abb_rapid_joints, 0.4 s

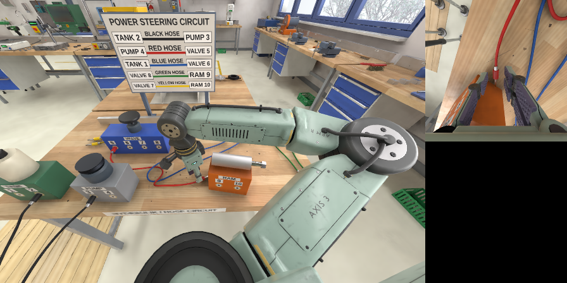R joints 78 109 -72 139 111 -92 138, 527 -45 61, 3 -12 -99, 97 25 0, 33. Torso joints 616. Base. Head -16 44. Camera 235 -23 499, 69 -20 -69, -28 -96 0
MoveAbsJ [78.2,108.7,-72.4,139.1,110.7,-91.9,138.4], vmax, fine, tool0;
g_MoveTo 32.8;
Set_torso [615.6];
Set_base [0.0,0.0,0.0];
Set_head [-16.1,44.0];

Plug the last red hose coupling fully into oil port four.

MoveAbsJ [78.2,106.0,-79.0,140.9,104.5,-89.0,139.9], vmax, fine, tool0;
g_MoveTo 0.0;
Set_base [0.1,0.0,0.0];
